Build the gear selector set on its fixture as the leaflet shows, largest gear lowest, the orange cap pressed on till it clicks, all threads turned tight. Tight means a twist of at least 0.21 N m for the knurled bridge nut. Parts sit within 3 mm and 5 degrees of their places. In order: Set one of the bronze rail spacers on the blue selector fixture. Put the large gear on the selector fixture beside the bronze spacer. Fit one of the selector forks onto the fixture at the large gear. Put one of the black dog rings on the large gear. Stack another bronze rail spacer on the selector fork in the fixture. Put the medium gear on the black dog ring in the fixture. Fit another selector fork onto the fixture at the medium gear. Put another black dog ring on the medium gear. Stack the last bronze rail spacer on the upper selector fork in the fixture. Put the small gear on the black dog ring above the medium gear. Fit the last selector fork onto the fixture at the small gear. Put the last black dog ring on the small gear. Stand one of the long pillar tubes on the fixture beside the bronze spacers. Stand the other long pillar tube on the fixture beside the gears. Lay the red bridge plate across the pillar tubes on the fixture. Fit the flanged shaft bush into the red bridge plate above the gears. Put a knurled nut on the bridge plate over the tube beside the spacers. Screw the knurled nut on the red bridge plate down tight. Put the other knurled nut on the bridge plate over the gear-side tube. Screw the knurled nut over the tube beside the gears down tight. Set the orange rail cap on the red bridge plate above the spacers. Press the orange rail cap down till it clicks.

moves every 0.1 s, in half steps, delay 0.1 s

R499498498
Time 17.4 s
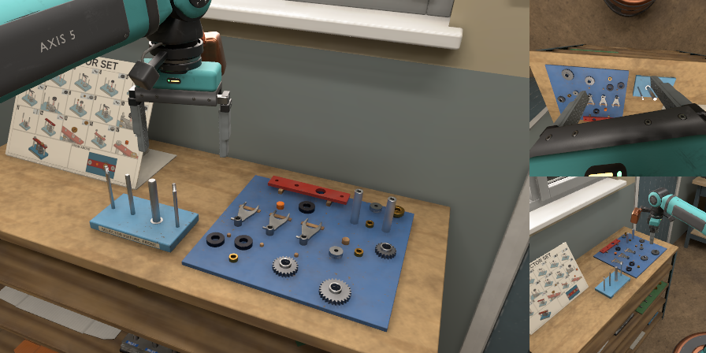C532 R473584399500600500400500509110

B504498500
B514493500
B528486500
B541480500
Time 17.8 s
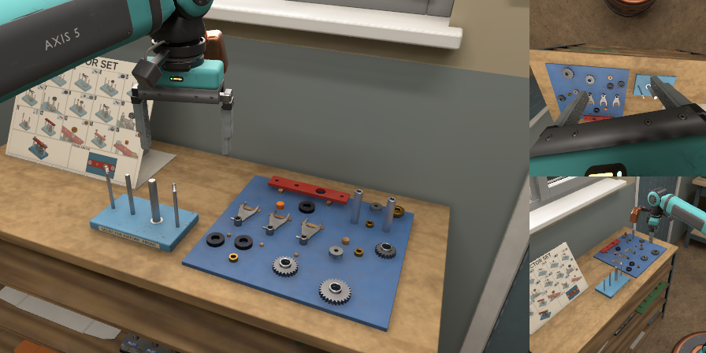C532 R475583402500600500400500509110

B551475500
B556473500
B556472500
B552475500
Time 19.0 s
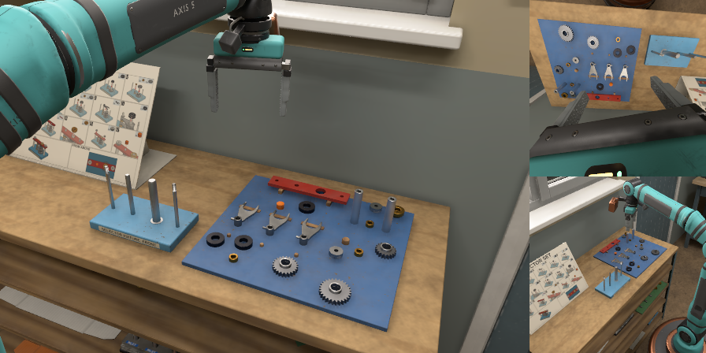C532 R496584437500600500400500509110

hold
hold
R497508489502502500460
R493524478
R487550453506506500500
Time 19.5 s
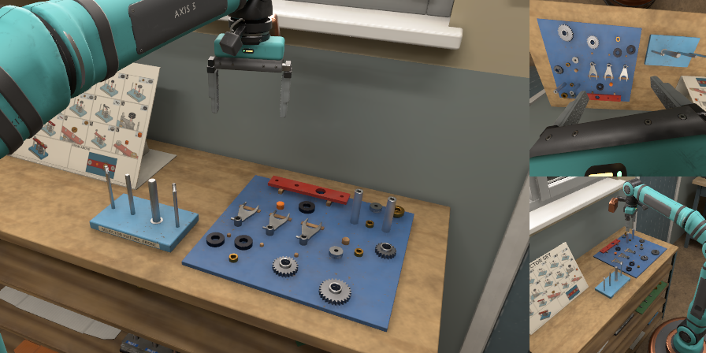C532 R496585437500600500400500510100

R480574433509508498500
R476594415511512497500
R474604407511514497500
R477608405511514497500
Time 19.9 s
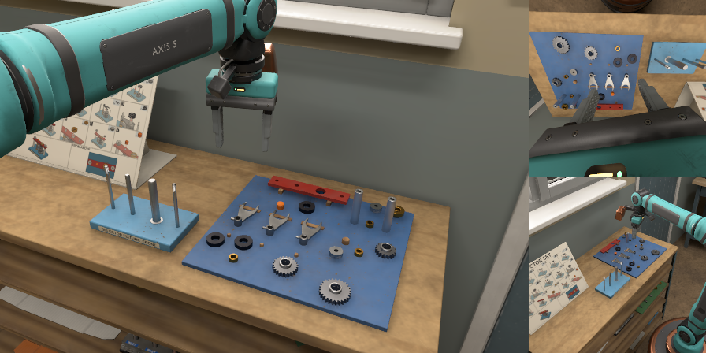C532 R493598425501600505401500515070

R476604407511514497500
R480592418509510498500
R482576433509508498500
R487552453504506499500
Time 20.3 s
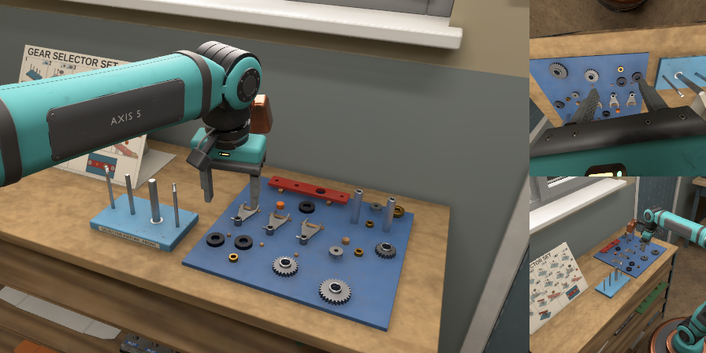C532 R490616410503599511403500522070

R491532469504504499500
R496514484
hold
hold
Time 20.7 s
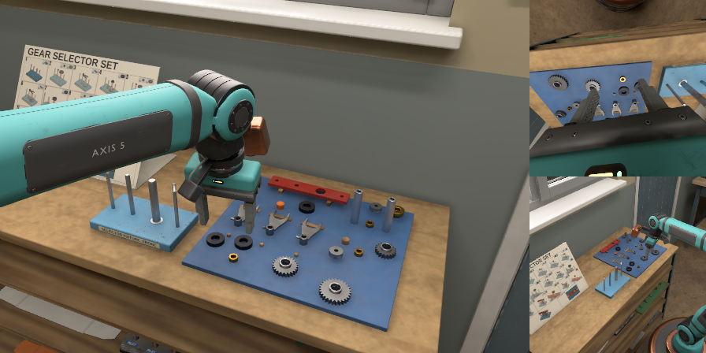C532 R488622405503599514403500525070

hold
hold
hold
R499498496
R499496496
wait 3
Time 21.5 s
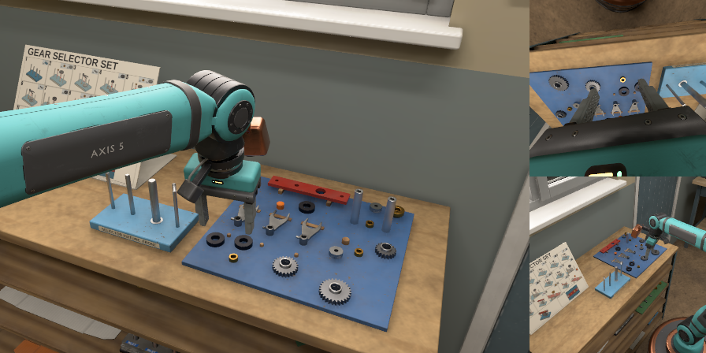C532 R488622405503599514403500525070

R500512506507504498460
R503530519518506494460
R506560543534510488460
R509582560548514483480
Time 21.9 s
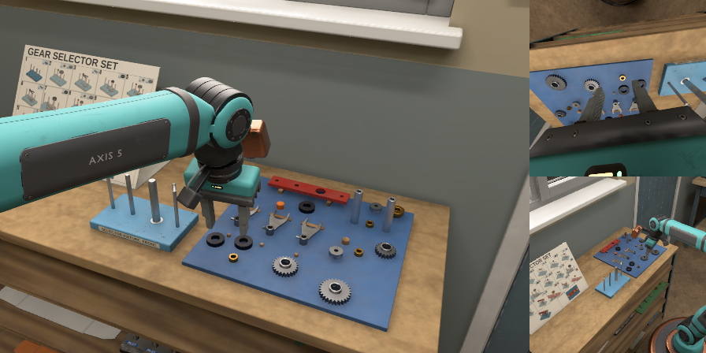C532 R489625407505598519404500527038

R510590567554516481500
R509582560552514482500
R507560543539510485500
R505540528527506490500
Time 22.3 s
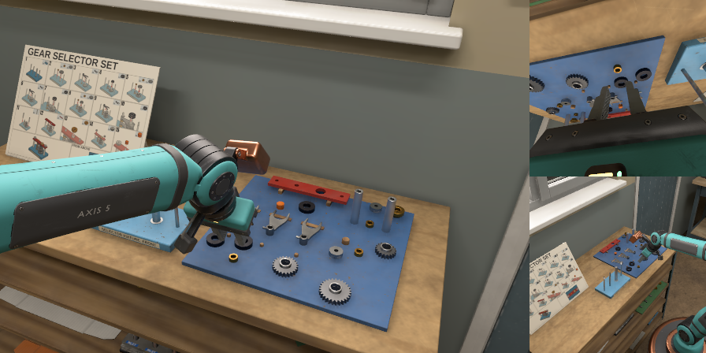C532 R490641418518587546406500535029

R503518513514504493500
R501506504507502498500
hold
R500498498
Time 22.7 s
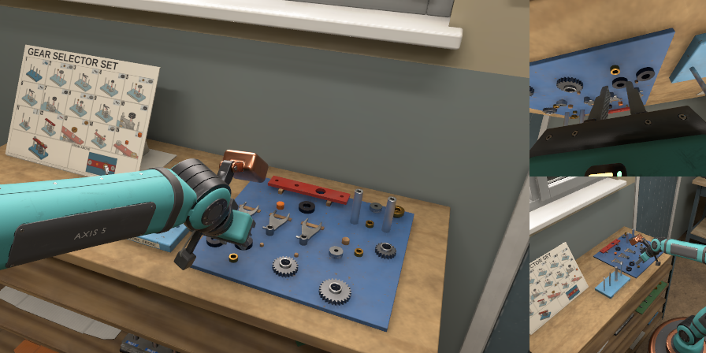C532 R491644421522582553407501537029

hold
R500500498
R500510498
R500520498
R500534498
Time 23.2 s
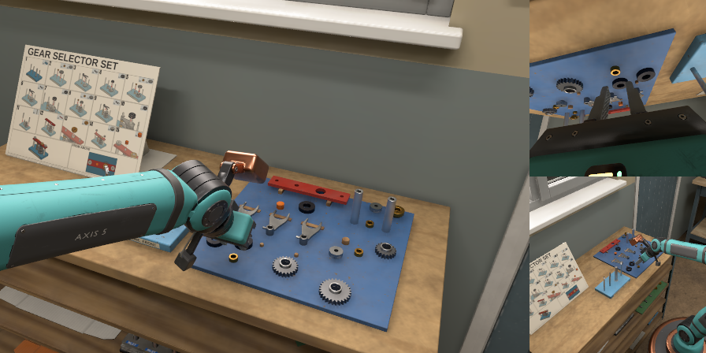C532 R491645421522582553407500537029

R498538500
R498534500
R498522500
R500512498
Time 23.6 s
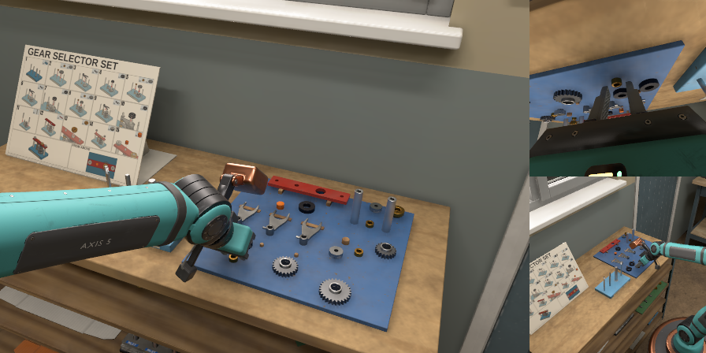C532 R491652421522582553407501537029

hold
hold
hold
R500498498500500500480
hold
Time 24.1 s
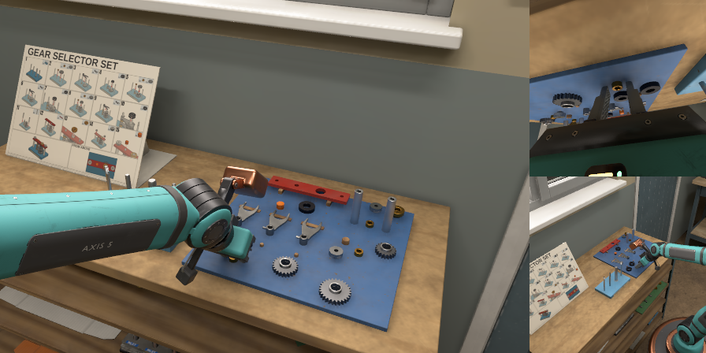C532 R491653421522582553407500537029

hold
hold
R499498498
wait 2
R498486493
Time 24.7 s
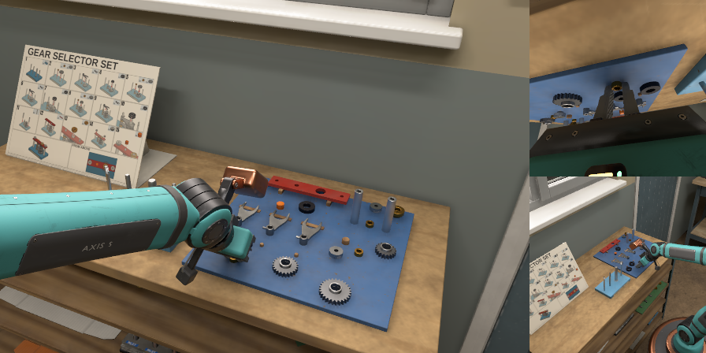C532 R491653421522582553407500537017

R495468486
R483438479
R466416479
R438406501
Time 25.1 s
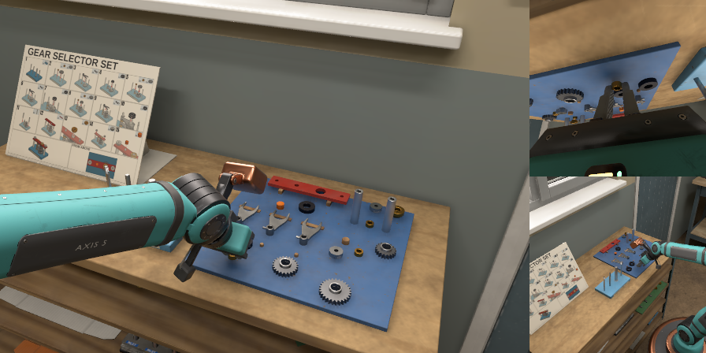C532 R490649419522582553407500537017

R414414528
R399432555
R396446566
R394452576
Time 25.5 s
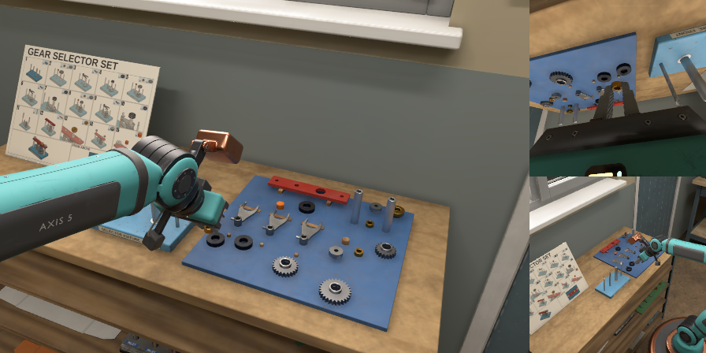C532 R477634422522582553407501538017

R391454579
R388454583
R385454584
R386456582
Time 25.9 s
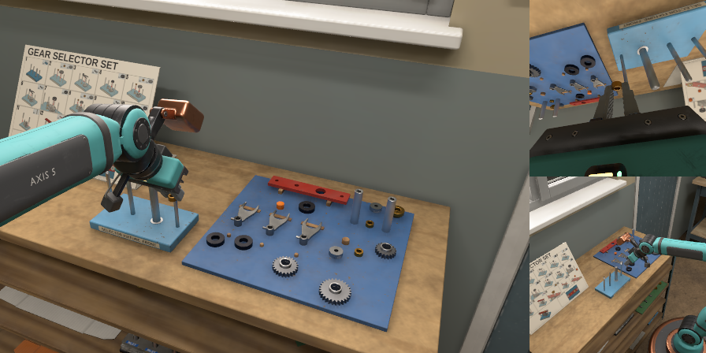C532 R458625436523582553407501538017

R391458577
R409476565
R429500552
R455522532
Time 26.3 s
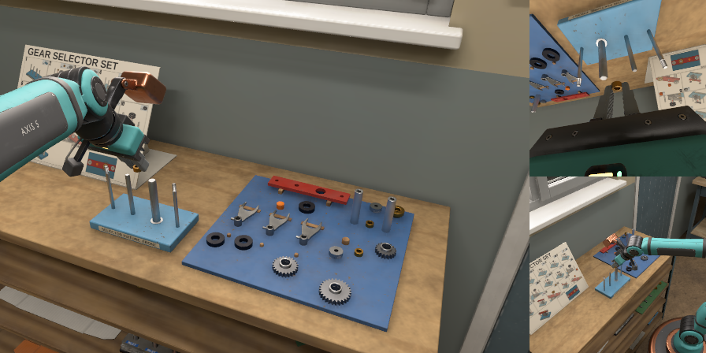C532 R440618449522582553407501538017

R475528516
R491522504
R498512500
hold
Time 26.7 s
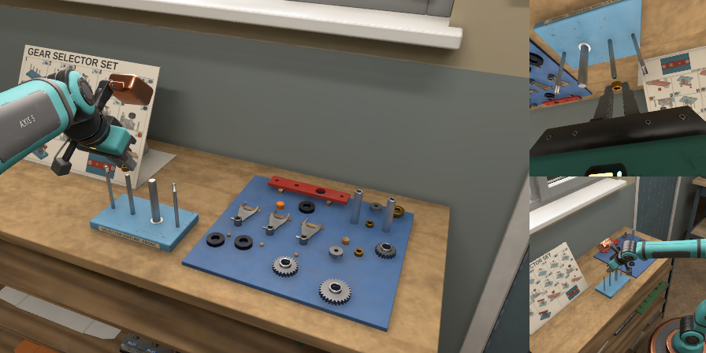C532 R434623454522582553407500537017

hold
hold
R501502496
R503506497
R503510497
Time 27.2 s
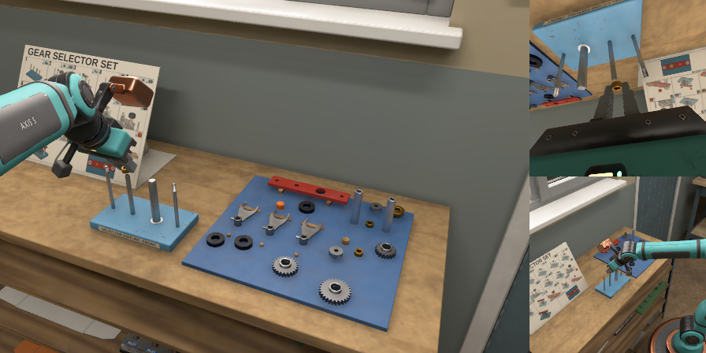C532 R434623454522582553407500537017

R501510496
R501510496
R499506498
R500504498
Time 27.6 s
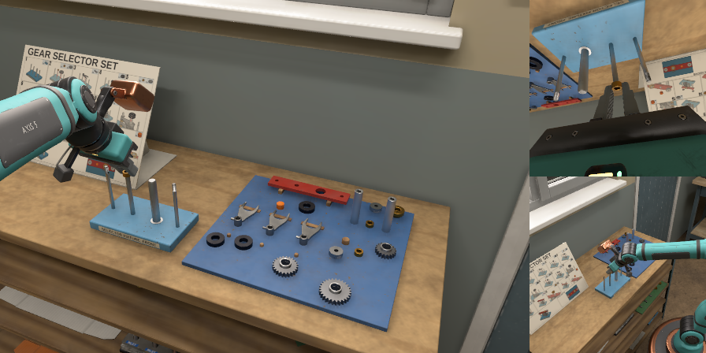C532 R434626453522582553407500537017

hold
hold
hold
R500512498
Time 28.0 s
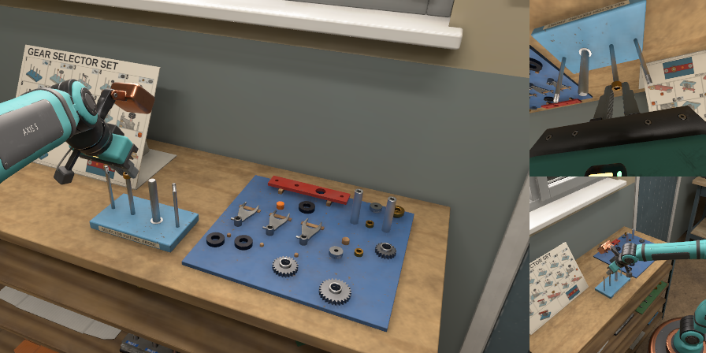C532 R434626453522582553407500537017

R500528498
R500550498
R499562498
R499566498
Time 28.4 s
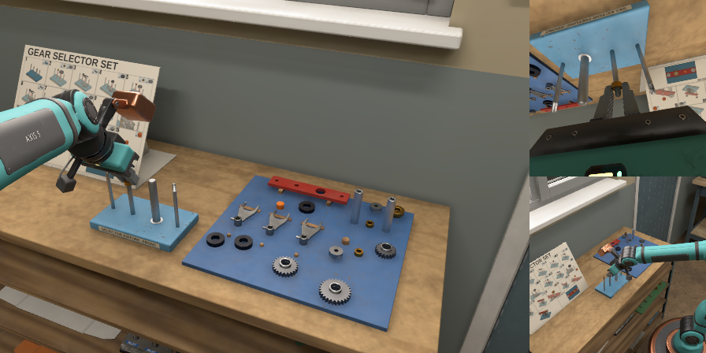C532 R434632453522582553407500537017

R499566498
R500558498
R500552498
R500540498
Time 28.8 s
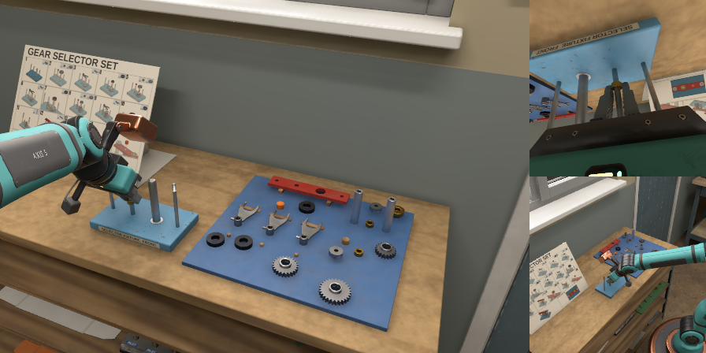C532 R434644453522582553407500537017

R500532498
R500520498
R500512498
hold
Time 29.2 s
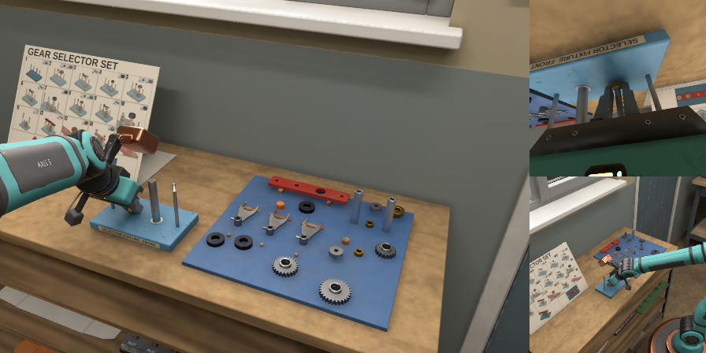C532 R434649453522582553407500537017

hold
hold
R500498500500498500510
R500496498500498500507
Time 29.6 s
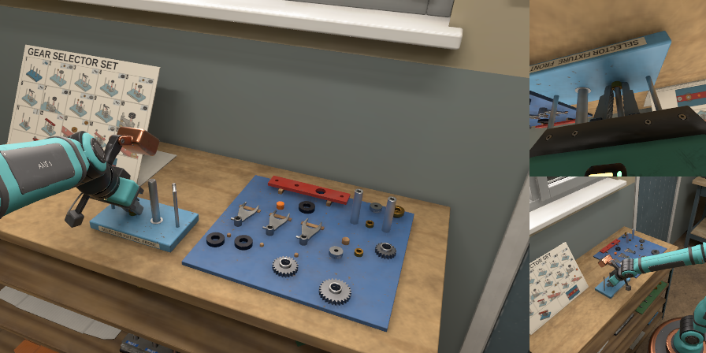C532 R434650453522582553407500537018

R498488491
R493472480
R484446459
R480422443
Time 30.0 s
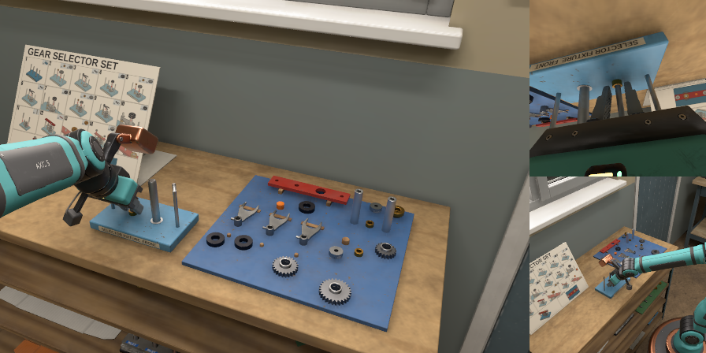C532 R434647451521582553407500536024

R486414432
R503422431
R543450437
R581476442500500500511
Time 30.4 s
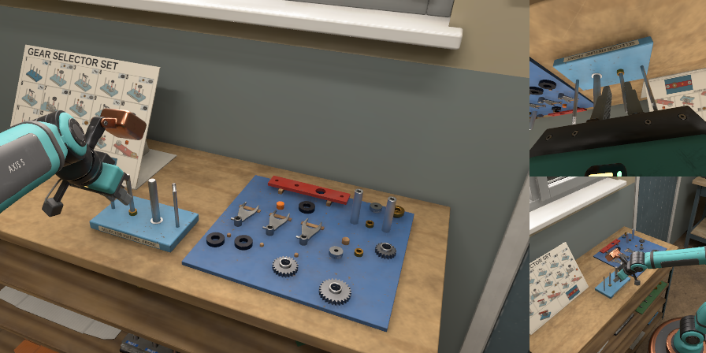C532 R432634440521582553407500536024

R610498450
R619504454
R621508455
R621510455
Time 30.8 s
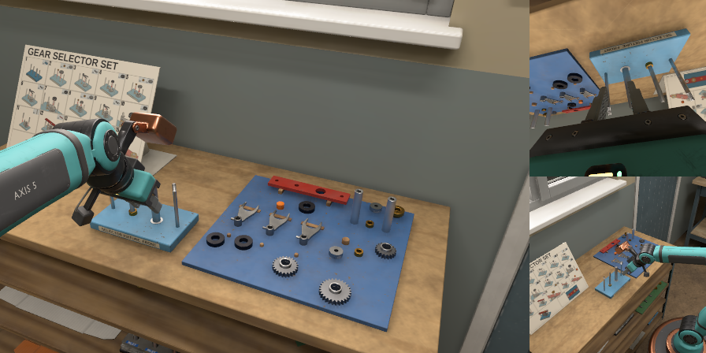C532 R450633432520582553407500536035

R624510453500502498500
R623508455
R625508456
R625510456
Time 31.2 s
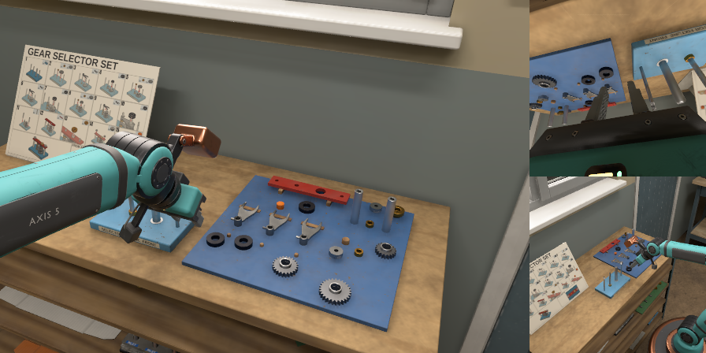C532 R471634424521582554407500536035

R627510454
R630510451
R635510450
R641512450
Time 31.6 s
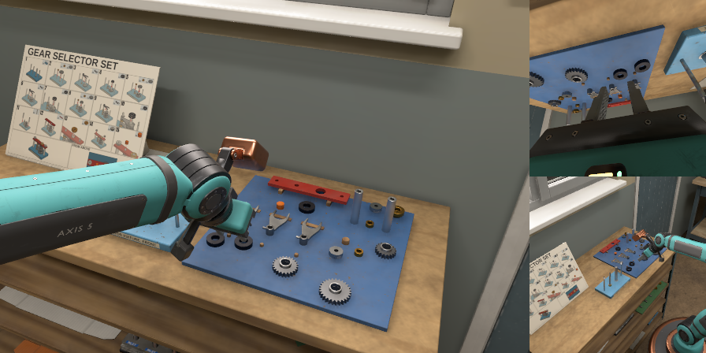C532 R493636416521582554407500536035

R645512449
R646512447
R644512446
R631514449
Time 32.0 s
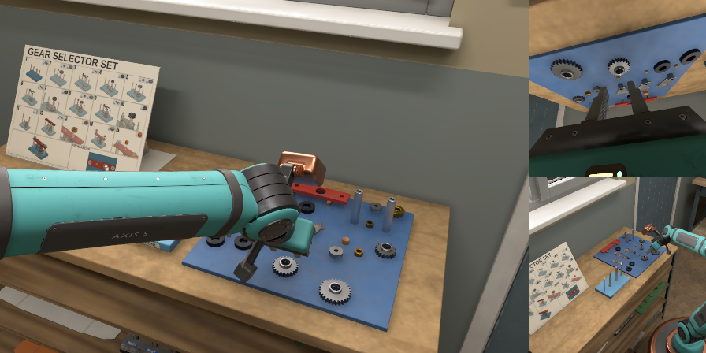C532 R518638407521582554407500536035

R612516459
R580520469
R548524481
R521522491
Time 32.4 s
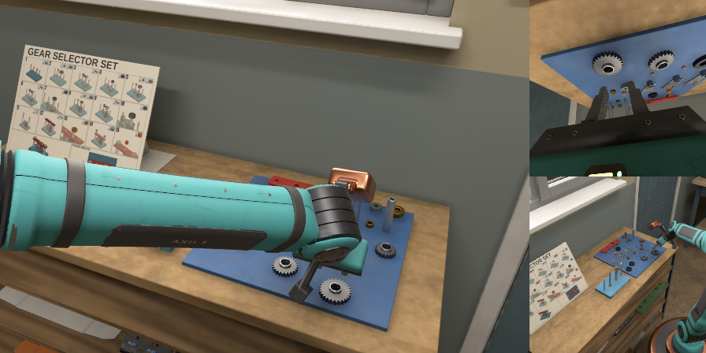C532 R536641401521582554407500536035

hold
R499504498
hold
hold
hold
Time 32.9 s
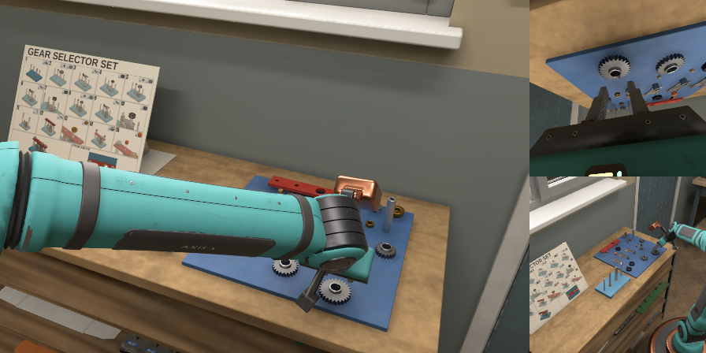C532 R538644400521582553407500537035

R499512498500502500500
R497528495
R497536495
R497530495
R497516497
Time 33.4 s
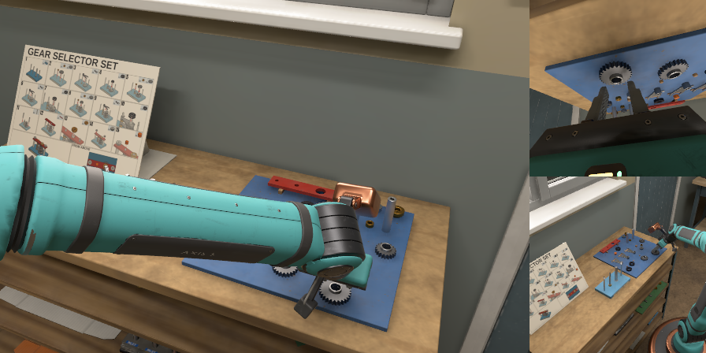C532 R538648400522582553407500537035

hold
hold
R498498500500500500480
hold
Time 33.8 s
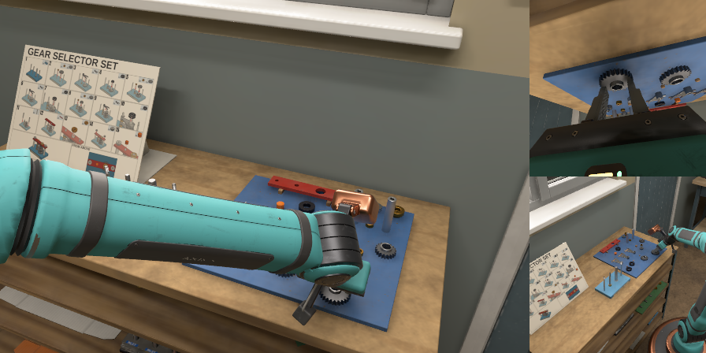C532 R538650399522582553407500538035

hold
hold
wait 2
R498482500500500500490
R496464501
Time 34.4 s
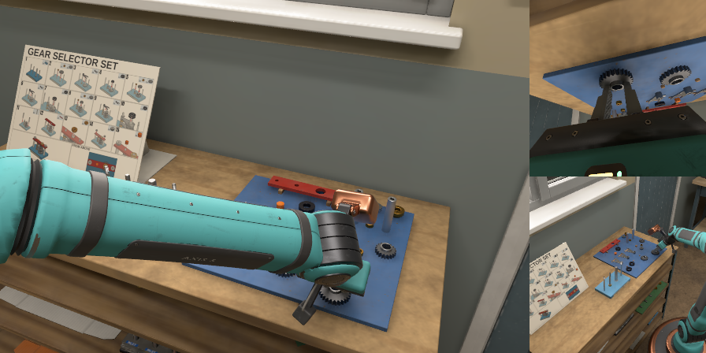C532 R538650400522582553407500538022

R484430506
R465408516
R431404534
R400422553
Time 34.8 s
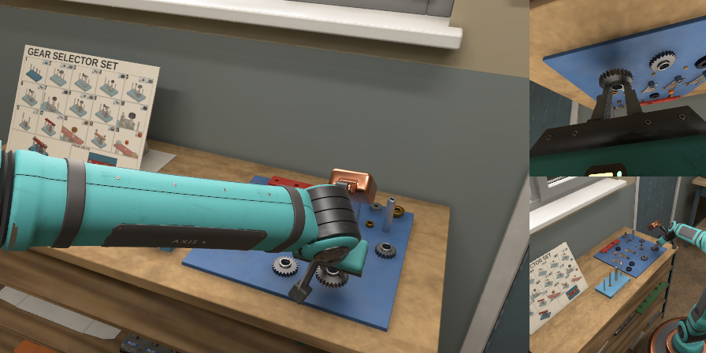C532 R534639401522582553407500538022

R376442565
R366454571
R364460570
R364462570
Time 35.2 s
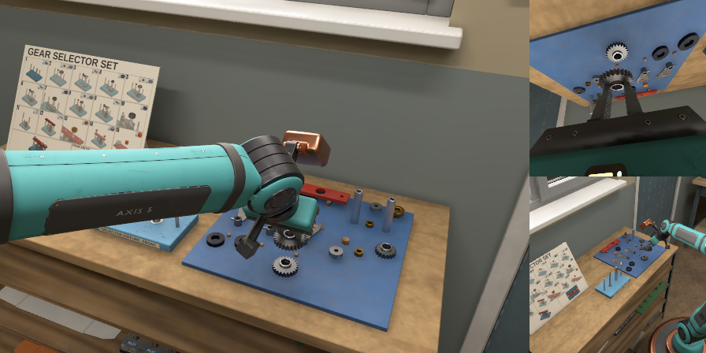C532 R513629413522582552408501538022

R366464571
R367466569
R369466569
R369466568
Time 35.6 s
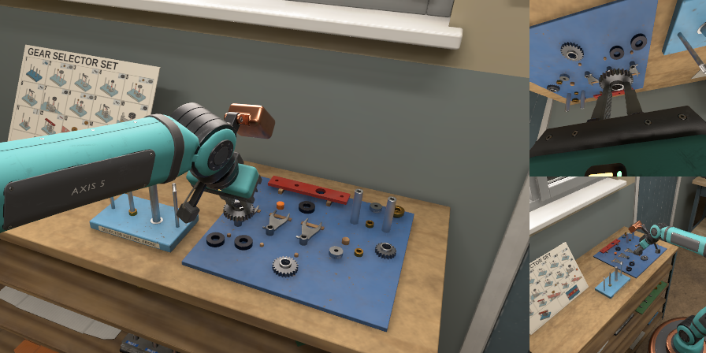C532 R490623425522582552408501538022

R371464568
R371464568
R373466569
R376468565
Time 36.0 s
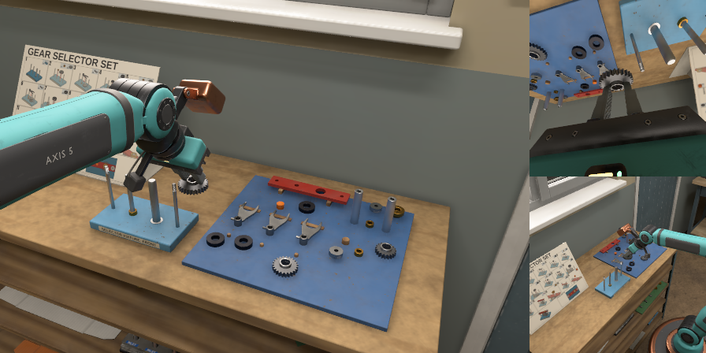C532 R468617437523582553408501538022

R395486556
R417508543
R447528528
R472532513
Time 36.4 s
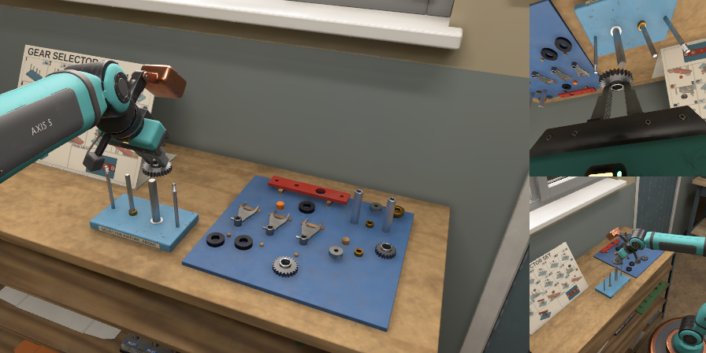C532 R450616447522582553407501538022

R491522504
R498510500
hold
hold
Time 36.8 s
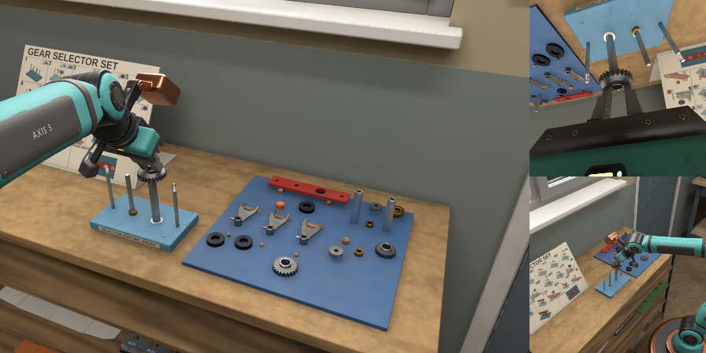C532 R448620448522582553407500538022

hold
R499504496
R500510494
R500512494
R499510496
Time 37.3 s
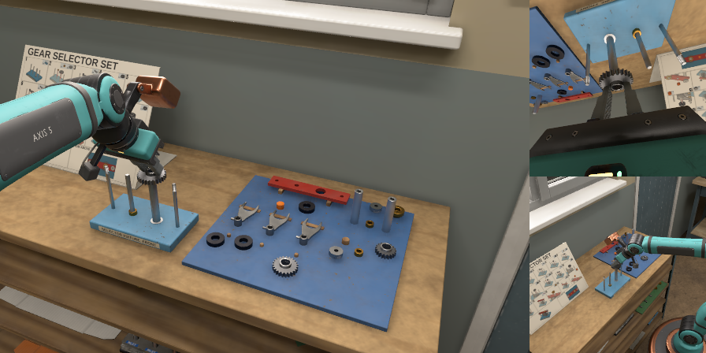C532 R448621448522582553407500538022

R499508498
R500508498
hold
R500500498
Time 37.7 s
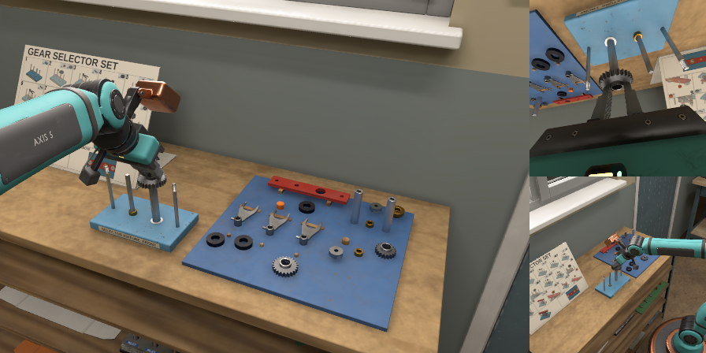C532 R448623447522582553407500538022

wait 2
R499512498
R500528498
R500550498
R500560498
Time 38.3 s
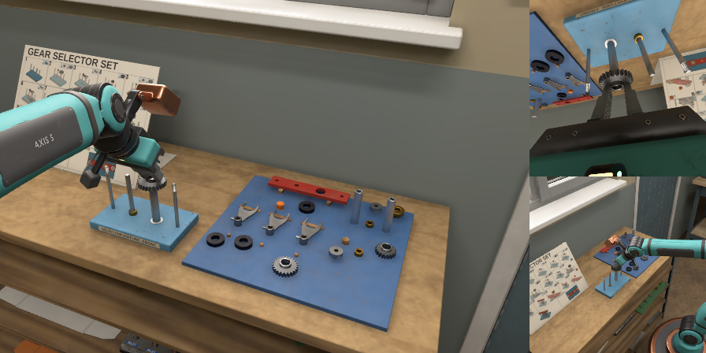C532 R448625447522582553407500538022

R500566498
R500566498
R499560498
R499552498
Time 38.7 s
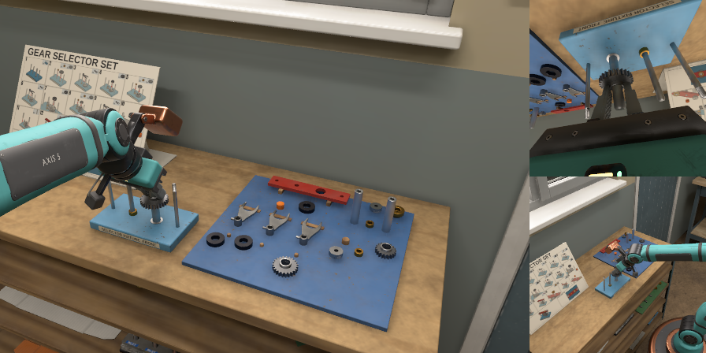C532 R448637447522582553407500538022

R499540498
R501530496
R501520496
R500512498
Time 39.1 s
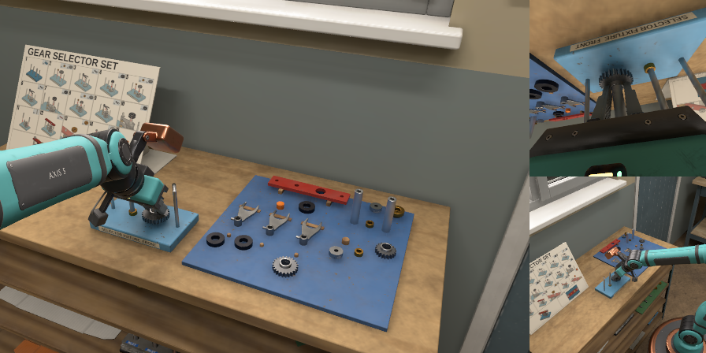C532 R448645447522582553407500538022

hold
hold
hold
R500498498500500500510
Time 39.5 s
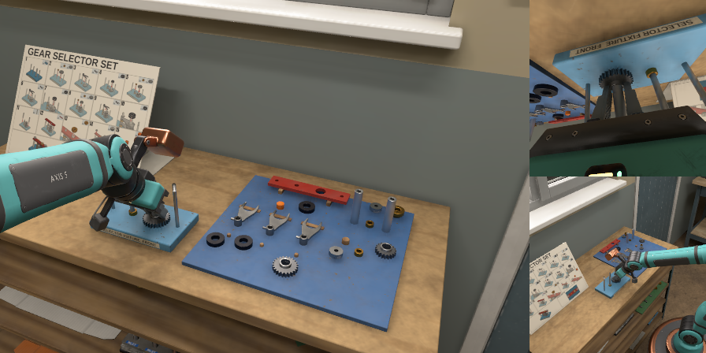C532 R448647447522582553407500538022

R500496498500500500508
R500484498
R500464498
R500430498
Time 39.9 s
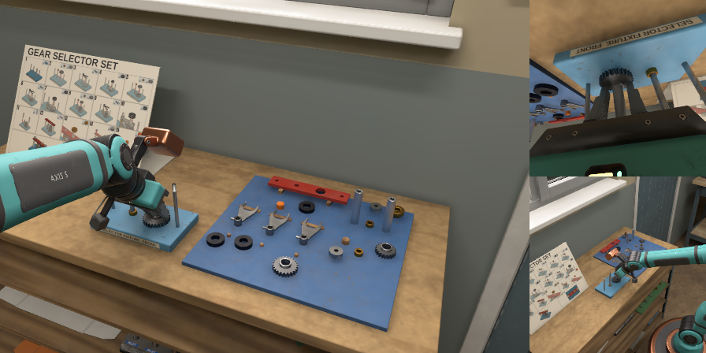C532 R448647447522582553407500538030

R500400498
R500382498
R504382499498500501500
R523412500491500504500
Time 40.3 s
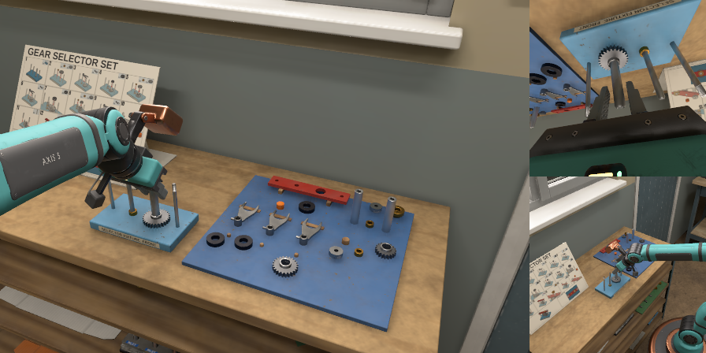C532 R448632447522582553407500538030

R549448502482500508506
R584494503470502513500
R611526502459502516500
R628546502451502521500
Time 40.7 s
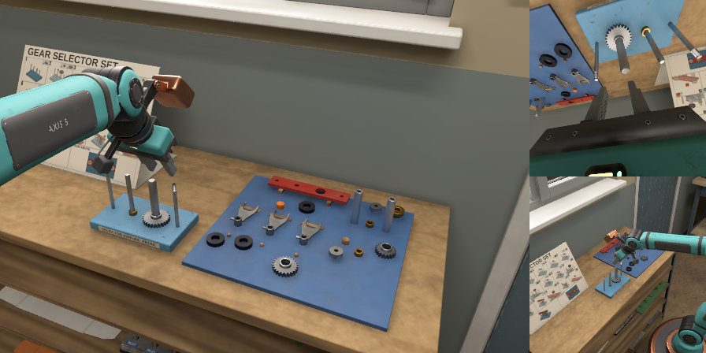C532 R455621448518587545407500538036

R634554501449502520500
R630560500449502520500
R618566499454502517500
R589572498465500514500
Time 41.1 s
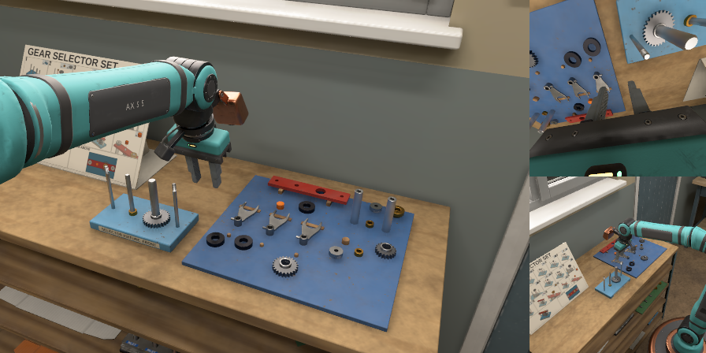C532 R478629448507598517408500539036

R556574498477500509500
R526560496
R509542498
R502520499
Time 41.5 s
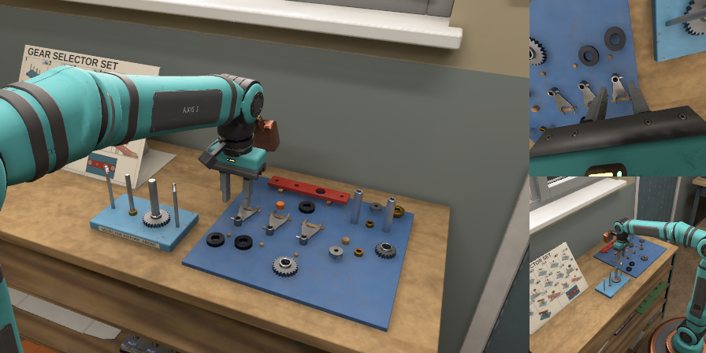C532 R490642449499600500408499539036

hold
hold
hold
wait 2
R497508497
